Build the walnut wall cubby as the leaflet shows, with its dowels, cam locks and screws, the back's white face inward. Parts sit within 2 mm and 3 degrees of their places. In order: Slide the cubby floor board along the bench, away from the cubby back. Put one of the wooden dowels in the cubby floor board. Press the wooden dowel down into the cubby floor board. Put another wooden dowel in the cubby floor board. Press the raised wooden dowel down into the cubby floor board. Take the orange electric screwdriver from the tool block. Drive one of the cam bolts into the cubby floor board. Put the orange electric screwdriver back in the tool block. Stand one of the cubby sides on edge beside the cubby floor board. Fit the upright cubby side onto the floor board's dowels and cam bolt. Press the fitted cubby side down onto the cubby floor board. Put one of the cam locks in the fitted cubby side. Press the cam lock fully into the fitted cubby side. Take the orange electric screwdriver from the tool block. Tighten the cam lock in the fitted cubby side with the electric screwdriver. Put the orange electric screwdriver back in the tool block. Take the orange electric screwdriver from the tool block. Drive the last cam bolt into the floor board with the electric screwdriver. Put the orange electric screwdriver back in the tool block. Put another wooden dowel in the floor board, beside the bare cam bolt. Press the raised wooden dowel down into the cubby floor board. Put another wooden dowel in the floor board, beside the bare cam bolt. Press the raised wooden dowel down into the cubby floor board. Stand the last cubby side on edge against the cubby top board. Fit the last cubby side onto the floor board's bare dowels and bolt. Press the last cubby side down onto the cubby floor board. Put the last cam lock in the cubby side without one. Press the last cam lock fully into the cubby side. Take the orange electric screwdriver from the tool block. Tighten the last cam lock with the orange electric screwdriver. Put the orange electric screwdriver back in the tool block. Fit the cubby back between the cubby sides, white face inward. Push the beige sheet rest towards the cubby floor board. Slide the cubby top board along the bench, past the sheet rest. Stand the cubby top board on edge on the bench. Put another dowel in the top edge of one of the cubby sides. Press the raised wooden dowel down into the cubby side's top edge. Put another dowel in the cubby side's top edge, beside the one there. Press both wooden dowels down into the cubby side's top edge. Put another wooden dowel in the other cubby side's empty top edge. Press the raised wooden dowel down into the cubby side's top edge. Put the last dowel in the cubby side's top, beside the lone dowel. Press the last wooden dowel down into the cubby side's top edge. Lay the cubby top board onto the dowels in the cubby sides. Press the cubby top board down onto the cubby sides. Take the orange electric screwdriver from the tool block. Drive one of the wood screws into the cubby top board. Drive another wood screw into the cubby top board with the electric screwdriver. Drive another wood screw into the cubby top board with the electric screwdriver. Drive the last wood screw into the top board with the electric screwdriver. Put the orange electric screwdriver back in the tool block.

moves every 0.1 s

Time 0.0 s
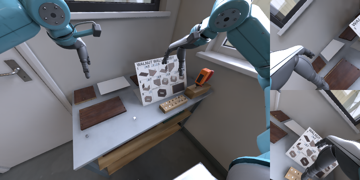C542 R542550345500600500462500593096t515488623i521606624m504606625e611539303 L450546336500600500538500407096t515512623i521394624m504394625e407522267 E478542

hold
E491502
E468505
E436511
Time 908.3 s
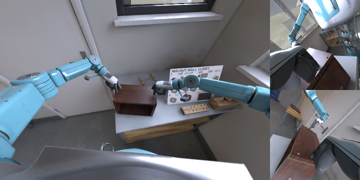C552 R533621337473596505413473542000t521544580i517548625m506543575e614558278 L469621342522596482413527541000t521456581i517453624m506457574e412563303 E504552

R500507500 L500507501
R500509500 L500509500
R500512500 L500512500
R501515499 L500515500
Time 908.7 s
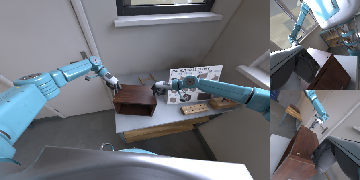C552 R532622339472596506414472542000t521544580i518547624m506543575e614560279 L469622343522596482413528541000t521456581i518453624m506457574e413563304 E504552

R501517499 L499517500
R501519499i499501500 L499519501
R501521499498499498500e496505502 L499521501i499497501
R502523499i499502501 L499522500
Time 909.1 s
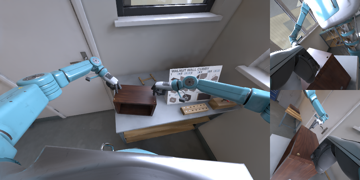C552 R532623339471595507414471541000t521544580i518546624m506543575e613561280 L469623344523596482413529541000t521456581i517454624m506457574e415564305 E504552

L499522500
Ri499503501 Li499496501
hold
hold
Ri499504501
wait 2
Ri498506502 Li499495502
Ri498507502
hold
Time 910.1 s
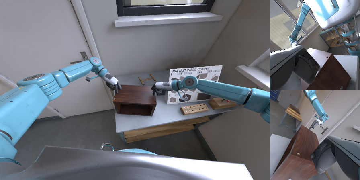C552 R532623339471595506414471541000t521544580i517547624m506543575e613561280 L469623344523596482413529541000t521456581i517454624m506457574e415564305 E504552

Li499494502
Ri499502501
R501520499i498506502 L500520500
R501513499i499500500 L500513500
R502505499i499503501 L500505500
R501495499i500498499 L500496500i499494501e493493500
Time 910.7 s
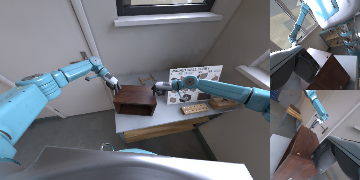C552 R533622338472596505413472541000t521544580i517548624m506543575e614560279 L469622343522596482413528541000t521456581i517452625m506457574e414564303 E504552

R501486499i499501500 L501486500i499495501
R500479500i500498500 L501479500i500499500
R500481499i500500501 L500481499i500501500
R500490500 L500490500
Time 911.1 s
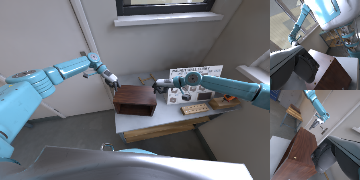C552 R533615338473596505413473541000t521544580i517548625m506543575e615555278 L469616342521596482413527541000t521456581i517452625m506457574e410560303 E504552

Li500499500
L500500500i500501500
hold
hold
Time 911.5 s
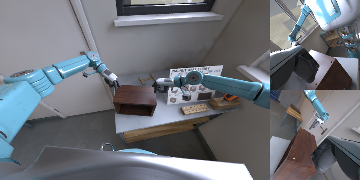C552 R533615337473596505413473541000t521544580i517547624m506543575e615555278 L469615342521596482413527541000t521456581i517452625m506457574e410560303 E504552

L500501500
hold
L501502501
hold
L500501500
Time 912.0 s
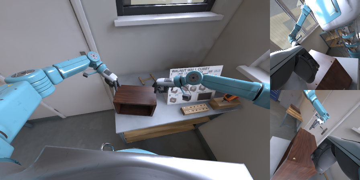C552 R533615337473596505413473541000t521544580i517547624m506543575e615555278 L469615343521596482413527541000t521456581i517452624m506457574e410560303 E504552

hold
hold
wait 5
R507499498500504500500 L499498501502499499500
R516498496499508500500 L498496502504498497500
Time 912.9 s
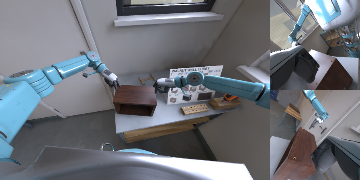C552 R535615337473596506415474545000t521544580i517547624m506543575e616554277 L469614343523596484413527541000t521456581i517452624m506457574e410560302 E504552

R526496493498513500500e518483483 L497493502507496495500
R534494491498516500500e521478478 L496490503509495493500
R538493490498518500500 L495489504510495492500
R539493490497519500500 L496490504510495492500
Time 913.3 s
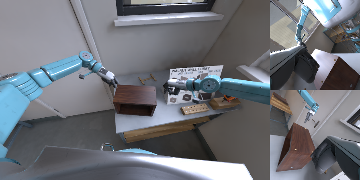C552 R549612333475596509427475564000t521544580i517547624m506543575e625546268 L468610345532595498413531539000t521456581i517452624m506457574e401559298 E504552

R539493490497519500500 L497493503508496494500
R539493490497519500500 L498495502505497496500
R540493489496519500500 L499498501
R540494490496519500500
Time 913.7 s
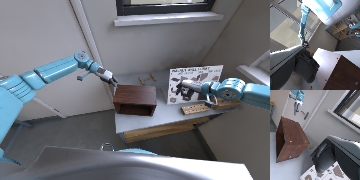C552 R566609329478597511448478583000t521544580i517547624m506543575e632543254 L467608346537593506413532538000t521456581i517452624m506457574e397560295 E504552

R540495490497519500500
R540495490497519500500
R539496490497519500500
R539497490497519500500
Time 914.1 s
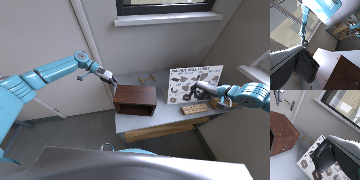C552 R583607325481597513473482595000t521544580i517547624m506543575e635542239 L467608346537593505413532538000t521456581i517452624m506457574e397560295 E504552

R540498490497519500500
R540497490497520500500
R539498490497520500500
R539498490498519500500
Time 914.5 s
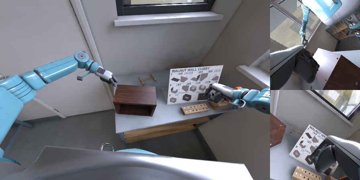C552 R598606322484598514498486599000t521544580i517547624m506543575e636540228 L467608346537593505413532538000t521456581i517452624m506457574e397560295 E504552

R540498491498519499500
R540498491497519499500
R540498490497519500500
R539497490497519500500
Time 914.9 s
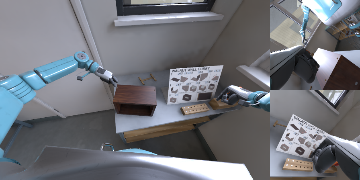C552 R617605317488598514529490595000t521544580i517547624m506543575e636539221 L467608346537593505413532538000t521456581i517452624m506457574e397560295 E504552

R539497490497519500500e499501489
R540498490497519500500e499502490 Le499497500
R540498491497519500500e500501493
R540497491497519499500e499500496 L500499500501500500500
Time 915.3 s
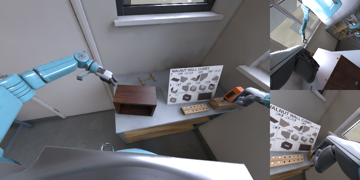C552 R634604313492599513554494584000t521544580i517547624m506543575e635539216 L467608346537593506413532538000t521456581i517452624m506457574e397559295 E504552

R539498490497519499500
R539498491497519500500
R539497491497519500500
R540497490497519499500
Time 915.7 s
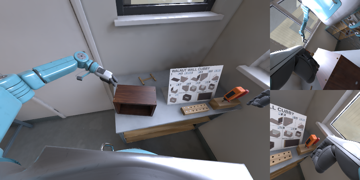C552 R649603309494599511573497569000t521544580i517547624m506543575e635539216 L467608346537593506413532538000t521456581i517452624m506457574e396559295 E504552

R540497490497519499500
R539497491497519500500
R539497491497520500500
R540497491497520499500
